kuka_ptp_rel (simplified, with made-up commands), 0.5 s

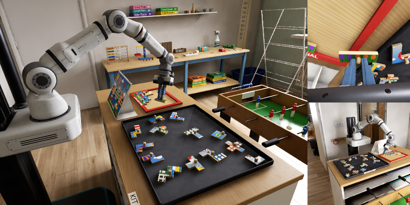R joints -14 57 75 -10 70 -18, 625 106 83, -31 -26 -91, 62 -78 1, 10. Torso joints 552. Base. Camera 235 -860 536, 30 85 -42, 93 -36 -5

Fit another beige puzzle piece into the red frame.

PTP_REL {A1 -1.29, A2 -3.45, A3 10.62, A4 10.01, A5 -6.01, A6 18.58}
GRIP(0.3)
